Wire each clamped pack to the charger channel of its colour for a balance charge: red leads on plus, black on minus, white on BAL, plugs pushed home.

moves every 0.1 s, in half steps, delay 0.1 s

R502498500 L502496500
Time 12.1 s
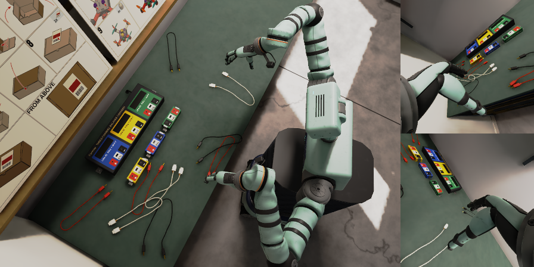C568 R561764433500600500402500519080t513490603i518589604m503590605e632743481 L541772317500600500598500481081t513510603i518411604m503410605e588765252

Lm500501500
Li498500500m500516499
Li497500500m500537488
Li496500500m501547468
Li497500500m502535463
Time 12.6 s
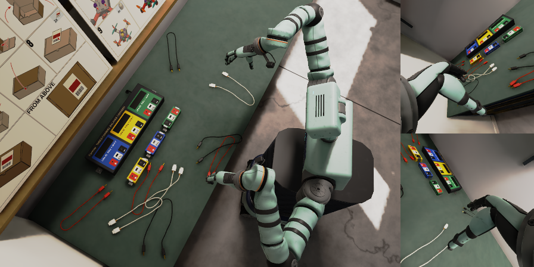C568 R561764433500600500402500519080t513490603i518589604m503590605e632743481 L541772317500600500598500481068t513510603i515411604m504448592e588765252

Lm501515473
Li499500500
Lm500501494
hold
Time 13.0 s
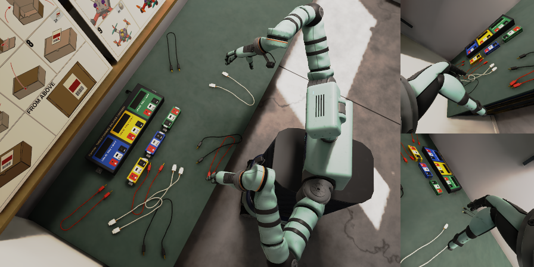C568 R561764433500600500402500519080t513490603i518589604m503590605e632743481 L541772317500600500598500481061t513511603i513411604m505463565e588765252

Rm500499500
Ri498500500m500484499
Ri496500500m500463488
Ri496500500m501453468
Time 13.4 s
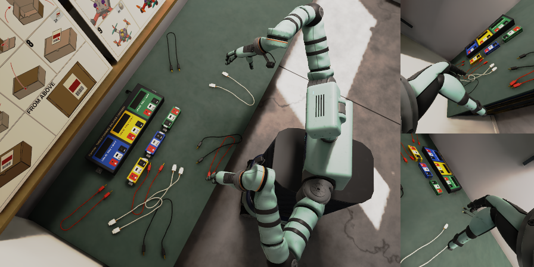C568 R561764433500600500402500519077t513490603i516589604m503571603e632743481 L541772317500600500598500481061t513511603i513411604m505464563e588765252

Ri497500500m502465463
Rm501485473
hold
Rm500499494
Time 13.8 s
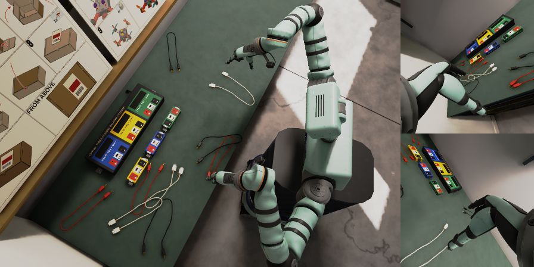C568 R561764433500600500402500519061t513490603i513589604m505537567e632743481 L541772317500600500598500481061t513511603i513411604m505464563e588765252

Li500501500
Rt500506501i500495501 Lt500494501i500506501
Rt500511501i500489501 Lt500489501i500511501
Rt500512501i500488501 Lt500488501i500514501
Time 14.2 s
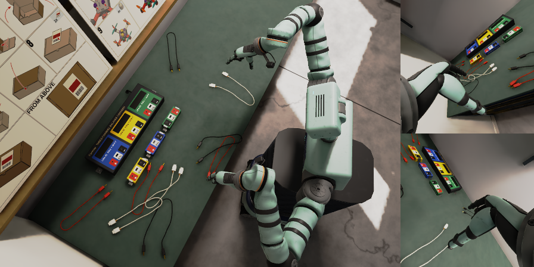C568 R561764433500600500402500519052t513495604i513583605m505536563e632743481 L541772317500600500598500481052t513505604i513418605m505464563e588765252

Rt500512500i500487500 Lt500488500i500513500
Rt500512500i500487500 Lt500488500i500513500
Rt500512500i500488500 Lt500488500i500512500
Rt500512500i500488500 Lt500488500i500512500
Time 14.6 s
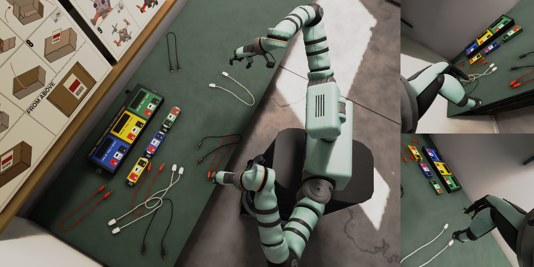C568 R561764433500600500402500519029t513510605i513567605m505536563e632743481 L541772317500600500598500481029t513490605i513434605m505464563e588765252

Rt500510500i500495500 Lt500490500i500505500
Rt500508500i500495500 Lt500492500i500504500
Rt500501499i500494499m500500499 Lt501494499i501510498m500500499
Rt501513496i502481495m500500498 Lt499500500i500502500
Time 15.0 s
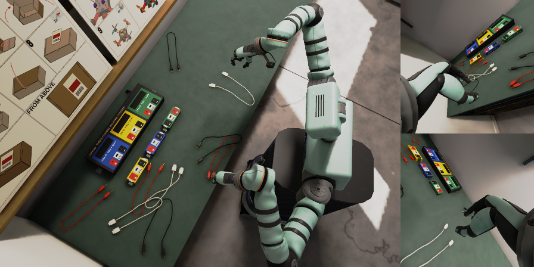C568 R561764433500600500402500519015t513520604i513559605m505536563e632743481 L541772317500600500598500481014t513480604i513443605m505464563e588765252

Rt500501500i500498500m501500500 Lt500495499i500505499
Rt501513497i501491497m500500499 Lt501484496i501513496m500500498
Rt499496501i498508502m500500501 Lt500500501i499498500m500500501
Lt499505501
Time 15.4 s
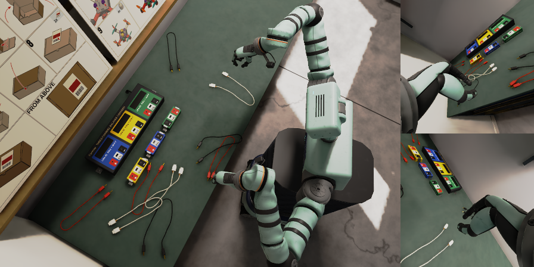C568 R561764433500600500402500519002t514528603i514549603m505536561e632743481 L541772317500600500598500481000t513471603i514452603m505464561e588765252

Rt499493502i499508502
Lt500504500i500496501
hold
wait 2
R504496500
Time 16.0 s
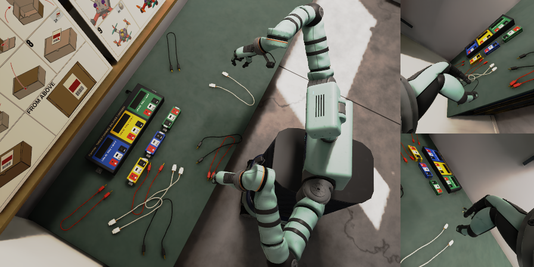C568 R561764433500600500402500519013t512521605i513557605m505536562e632743481 L541772317500600500598500481013t513479604i513443605m505464563e588765252

R506494500 L506494500
hold
hold
hold
R494516484502492500500 L482508508508500498500t500503500i500497500
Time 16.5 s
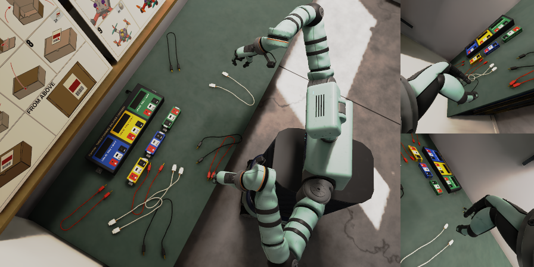C568 R561763433500600500402500519013t512521605i513557605m505536562e632743481 L542771317500600500598500481013t513479604i513443605m505464563e588764252

R487536466502484500500 L460522515516500496500
R481550452504478500500 L448540517522498497500t500502500
R477560443504474500500 L444554519526498497500
R478564437504472502500 L442564519528500497500
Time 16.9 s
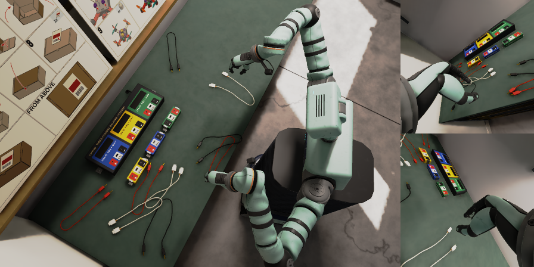C568 R557773424500600503400500506013t512521605i513557605m505536562e625744479 L532778320503599513598499482017t513481604i513440605m505464563e584771252

R478566437504470502500 L444568519528500497500
R478566437504470500500 L446570519526498497500
R477564439504472500500 L446572519526498497500
R481556448502474502500 L446572519526498497500
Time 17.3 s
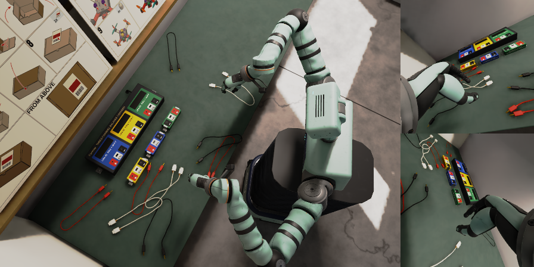C568 R552788410499600506401500484013t512521605i513557605m505536562e613748474 L519794325507594533598499482017t513481604i513440605m505464563e582782252

R485546458502478502500 L447574521526498497500
R489536468502484502500 L449574523526498499500
R493526476500488500500 L451570523524500499500
R498512486 L457560521520500498500
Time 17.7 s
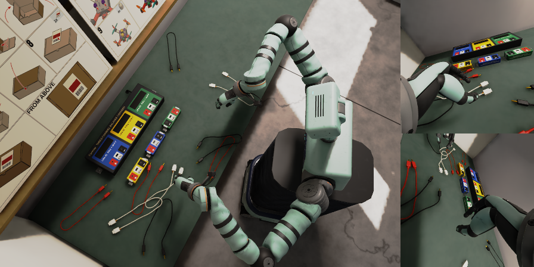C568 R548797402497600508405500470013t512521605i513557605m505536562e607751471 L508809330509587549598500483017t513481604i513440605m505464563e579793254

R500500498500498502500 L465548521516498498500
L474534519512498498500
L482522518
L492510512502500500500
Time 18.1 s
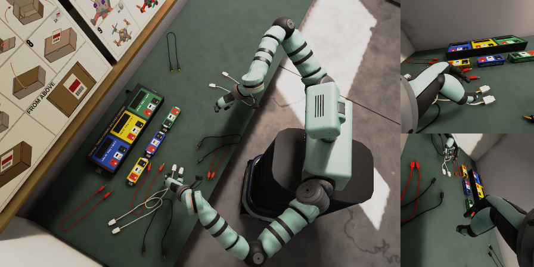C568 R547799400497600508406500467013t512521605i513557605m505536562e606752471 L499821335511579560599499483017t513481604i513440605m505464563e574804260

R504498500 L498500504
hold
hold
L502506514
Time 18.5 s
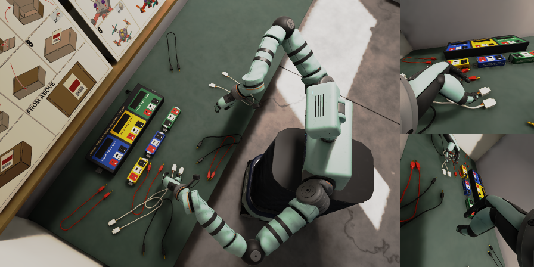C568 R547799400497600508405500467013t512521605i513557605m505536562e606752471 L498822335511579560599500483017t513481604i513440605m505464563e574805260

L501516528500500502500
L501520532
L499522528
L499518522
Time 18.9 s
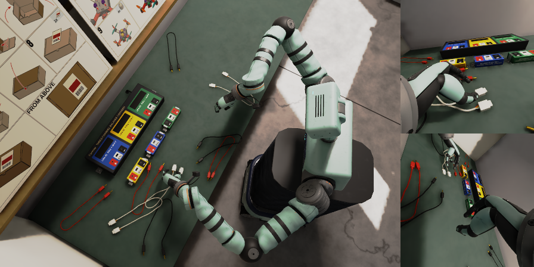C568 R547799400497600508405500467013t512521605i513557605m505536562e606752471 L498826341510579560598500483017t513481604i513440605m505464563e572808264

L502516516
L504514510
L504510504
L504504502
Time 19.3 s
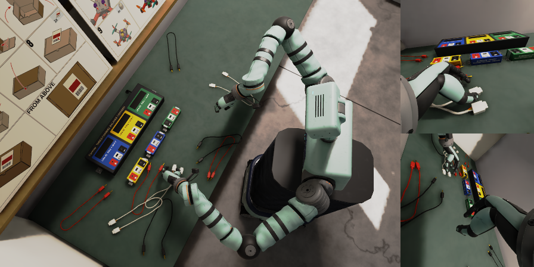C568 R547799400497600508405500467013t512521605i513557605m505536562e606752471 L497831344510579560598500483017t513481604i513440605m505464563e572810265

L506502500
L510500498
L510498498
hold
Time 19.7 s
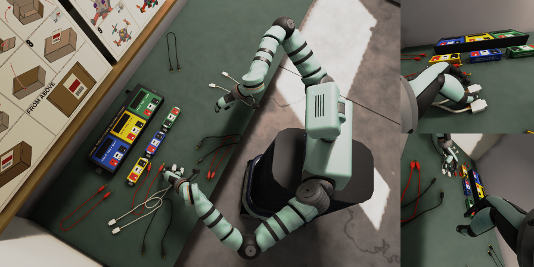C568 R547799400497600508405500467013t512521605i513557605m505536562e606752471 L499832344510579560598500483017t513481604i513440605m505464563e573810264

L504498500
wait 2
Lt500498500i500502500
Lt500495500i500504500
hold
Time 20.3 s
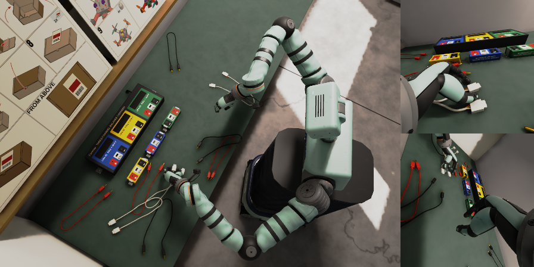C568 R547799400497600508405500467013t512521605i513557605m505536562e606752471 L499832343510579560599500483014t513480604i513441605m505464563e573810264

Li500504500
Lt500497500i500504500
Lt500497500i500504500
Li500505500
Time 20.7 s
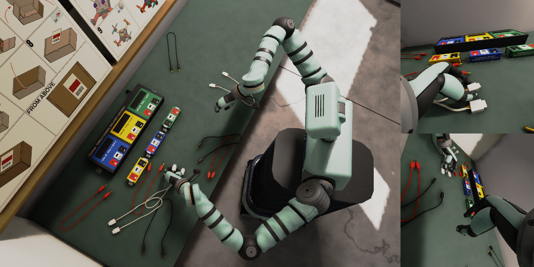C568 R547799400497600508405500467013t512521605i513557605m505536562e606752471 L499832343510579560599500483008t513475604i513446605m505464563e573810264

Lt500497500i500505500
Lt499500500i499501500
Lt500494499i501506498m500500499
Lt501487496i502512495m500500497
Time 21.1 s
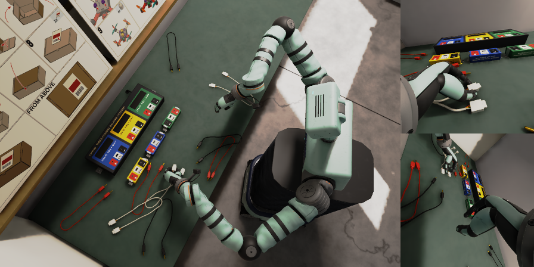C568 R547799400497600508405500467013t512521605i513557605m505536562e606752471 L499832343510579560599500483006t513475605i513448606m505464563e573810264

Lt502483494i503516494
Lt501483494m500500497
Lt501483494i502516494m500500497
Lt501489497i501511496
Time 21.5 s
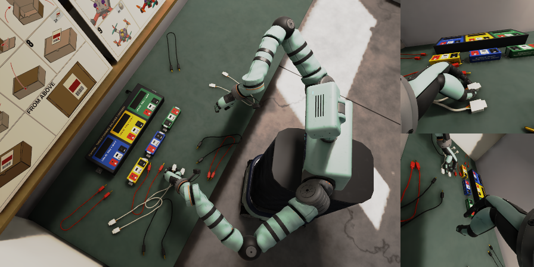C568 R547799400497600508405500467013t512521605i513557605m505536562e606752471 L499832343510579560599500483004t513473604i514449605m505464559e573810264

Lt500494498i500507498m500500497
Li501507498
L502492502m500500497
L502476502
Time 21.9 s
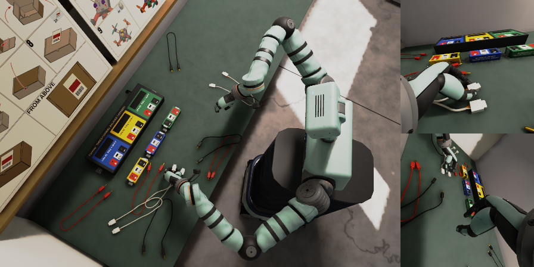C568 R547799400497600508405500467013t512521605i513557605m505536562e606752471 L499832343510579560599500483005t513474604i513449605m505463556e573810264

L502456500502500502500
L502442502502506510500t501492498m500499498
L502438506500512518500
L500442508499514524500
